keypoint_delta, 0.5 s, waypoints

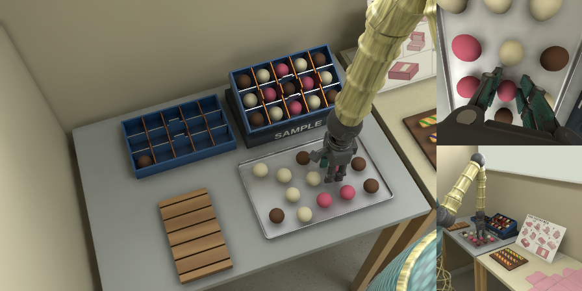R 251 1207 682, 0 100 0, -14 0 99, 39. Base. Camera 2100, -5 84 54, 100 6 0

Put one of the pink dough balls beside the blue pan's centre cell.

R499455500500501505501501496 B500500500
